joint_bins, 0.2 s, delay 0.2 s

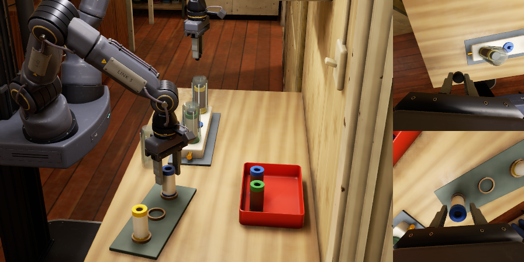R joints 29 31 18 101 -38 51 -135, 453 -335 76, 0 0 -100, -57 -82 0, 54. L joints -9 20 -8 95 -19 67 -5, 458 246 212, 0 0 -100, -26 -97 0, 26. Torso joints 482. Base. Camera 700 -1549 839, -12 88 -46, 99 13 -1

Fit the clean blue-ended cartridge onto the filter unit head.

128 128 128 128 128 128 128 33 128 128 128 128 128 128 128 0 128 128 128 128
